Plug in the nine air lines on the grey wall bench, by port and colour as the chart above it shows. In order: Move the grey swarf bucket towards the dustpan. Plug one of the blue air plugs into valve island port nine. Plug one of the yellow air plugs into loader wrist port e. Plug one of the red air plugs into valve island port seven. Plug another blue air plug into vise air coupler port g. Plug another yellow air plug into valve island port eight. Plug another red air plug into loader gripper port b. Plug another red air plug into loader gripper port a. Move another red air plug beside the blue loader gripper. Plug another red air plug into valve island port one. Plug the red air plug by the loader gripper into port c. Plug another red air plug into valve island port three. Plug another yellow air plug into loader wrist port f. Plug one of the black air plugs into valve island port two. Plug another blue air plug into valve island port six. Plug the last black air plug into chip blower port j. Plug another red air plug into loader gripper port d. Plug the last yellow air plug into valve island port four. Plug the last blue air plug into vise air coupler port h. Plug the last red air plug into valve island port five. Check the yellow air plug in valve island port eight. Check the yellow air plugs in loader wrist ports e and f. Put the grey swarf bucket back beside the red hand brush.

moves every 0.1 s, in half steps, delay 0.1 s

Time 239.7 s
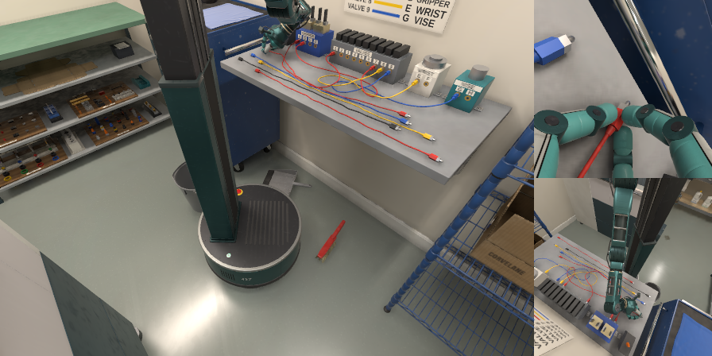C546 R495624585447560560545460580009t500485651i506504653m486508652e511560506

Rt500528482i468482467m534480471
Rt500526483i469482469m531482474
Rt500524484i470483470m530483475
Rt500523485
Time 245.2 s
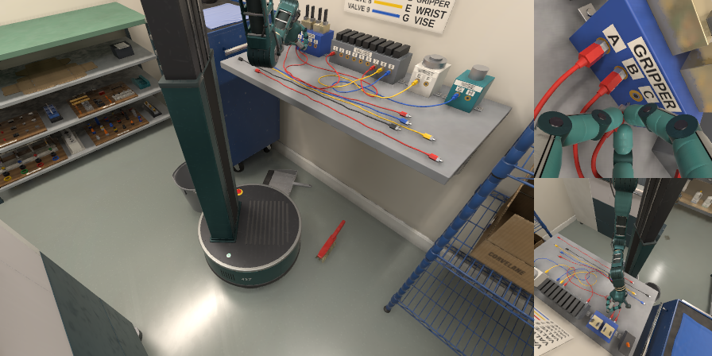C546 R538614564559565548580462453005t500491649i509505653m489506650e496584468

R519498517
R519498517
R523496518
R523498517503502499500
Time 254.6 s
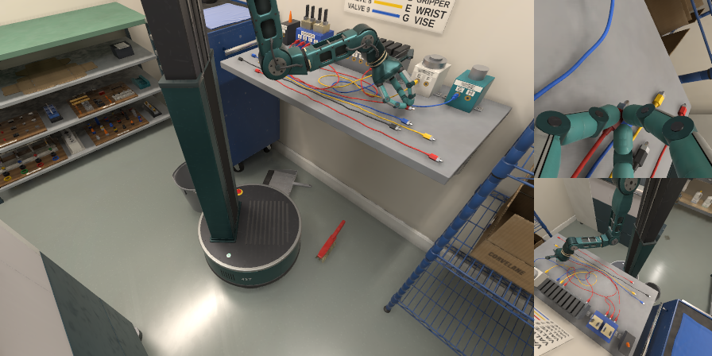C546 R607616441554560441456460419006t500488651i508504654m489506651e504585451

R486464531500462500500
R483456539500454500500
R484450543500448500500
R483450545500446500500
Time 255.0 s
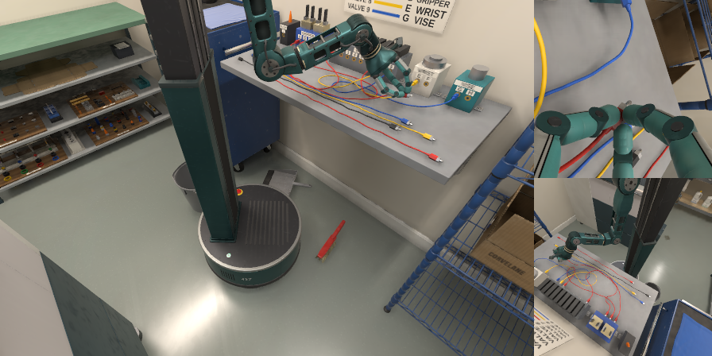C546 R604609449568560458481460410006t500488651i508504654m489506651e499585450

R481454549500446500500
R474460556500446500500
R459474574500448500500
R446488590500448500500
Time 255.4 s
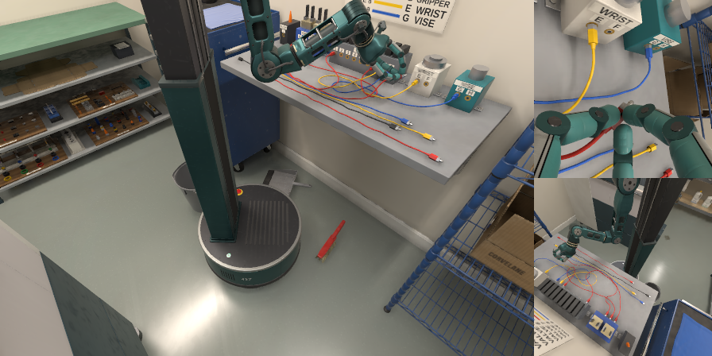C546 R600599461579560487516460410006t500488651i508504654m489506651e497585450

R437502601499452502500
R431510603501454503500
R431514605502456501500
R431514603502456501500
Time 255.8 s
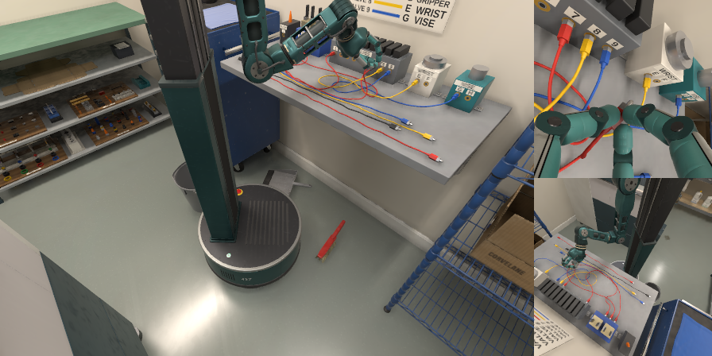C546 R586600482578561514545460420006t500488651i508504654m489506651e491586450

R433514604500456500500
R436516603499458502500
R448524595498462504500
R463530584500468504500
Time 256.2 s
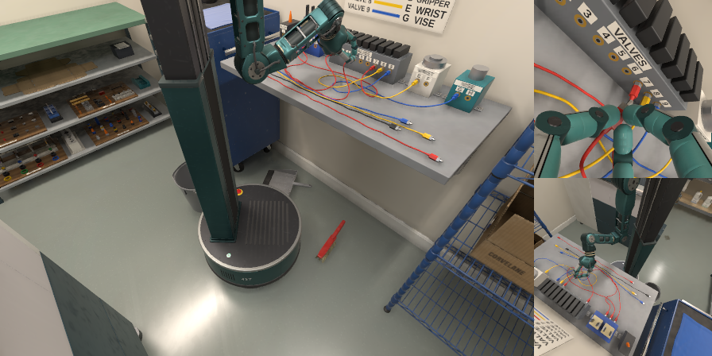C546 R572603504571561536567460437006t500488651i508504654m489506651e487586448

R481534570499476506500
R490534559498482506500
R499532552497484503500
R506528546498488504500
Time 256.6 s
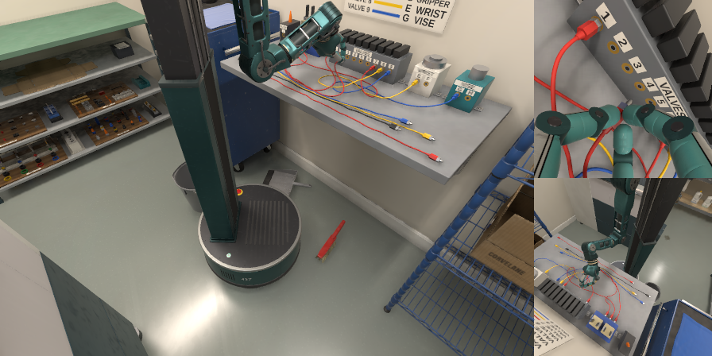C546 R568610518562564546577461450006t500488651i508504654m489506651e491586450

R516522538
R521516527
R516508513
R507502505
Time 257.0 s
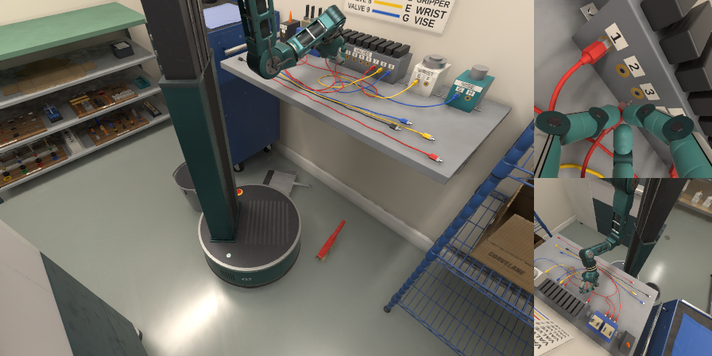C546 R571614525559565548579462453006t500488651i508504654m489506651e497585454

hold
hold
R502500501497502503500
R506500502495506507500
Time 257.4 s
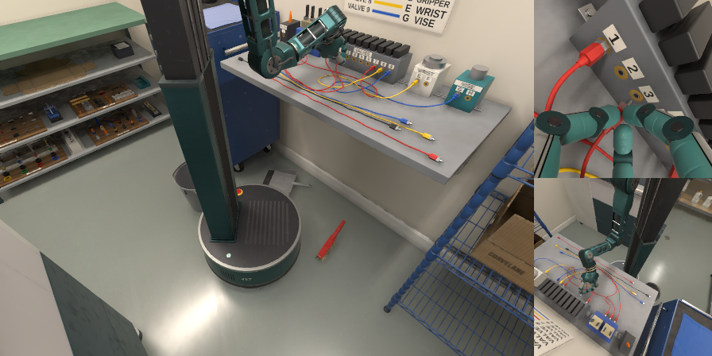C546 R571614526559565548580462453006t500488651i508504654m489506651e497585455

R508498506494508508500
R508498506494506508500
R510498507495504507500
R511500509497504503500
